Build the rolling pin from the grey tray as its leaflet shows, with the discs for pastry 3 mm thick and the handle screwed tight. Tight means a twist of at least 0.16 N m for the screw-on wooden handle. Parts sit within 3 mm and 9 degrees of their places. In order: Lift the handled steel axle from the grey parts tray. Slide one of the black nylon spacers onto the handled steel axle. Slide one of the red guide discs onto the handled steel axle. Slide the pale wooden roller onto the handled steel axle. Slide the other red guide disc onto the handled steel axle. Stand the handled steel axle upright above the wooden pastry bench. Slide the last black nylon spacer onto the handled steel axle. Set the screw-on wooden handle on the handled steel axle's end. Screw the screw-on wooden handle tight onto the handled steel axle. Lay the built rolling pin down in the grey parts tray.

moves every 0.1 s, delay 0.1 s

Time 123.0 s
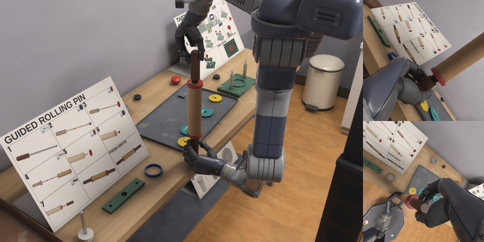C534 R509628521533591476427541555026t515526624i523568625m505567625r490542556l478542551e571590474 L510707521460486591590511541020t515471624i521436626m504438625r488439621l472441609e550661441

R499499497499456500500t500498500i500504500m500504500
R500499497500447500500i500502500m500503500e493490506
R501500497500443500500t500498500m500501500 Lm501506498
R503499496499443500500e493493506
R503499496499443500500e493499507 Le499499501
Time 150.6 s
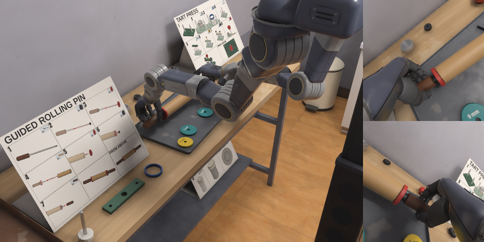C534 R518710622462588528429453552021t515528624i523564625m506564625r490543556l478541551e598659532 L475712564526597499571480433020t515472624i521436626m505438625r488440621l473441609e535647492

R502509499 L501509498
R501503500500500498500 L501504499502500502500
R500499500497500496500 L501500498504500504500
R499497500494500493500 L502500497506500508500
R498497501492500489500 L502500497509500511500
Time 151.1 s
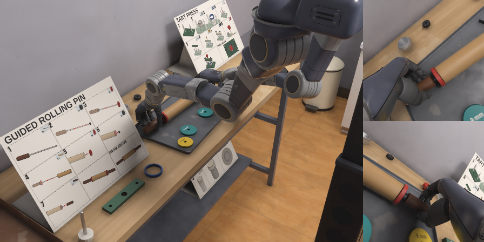C534 R518715622464590526428456553021t515528624i523564625m506564625r490543556l478541551e596658534 L475717564523597500572484432020t515472624i521436626m505438625r488440621l472441608e535648491

R498497501491500486500 L503500497511500513500
R498498501489500485500 L503500497512500515500
R499499501489500484500 L503500497512500515500
R499498502490500485500 L503500497511500514500
R499498501492500488500 L503500497509500511500
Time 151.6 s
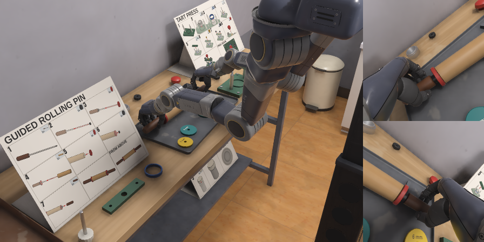C534 R517715622488599509421485559021t515528624i523564625m506564625r490543556l478541551e581651537 L475717564498598519572514432020t515472624i521436626m505438625r488440621l472441608e544656478

R500498501494500492500 L502500498507500508500
hold
R501499500500499498500
hold
R501498499
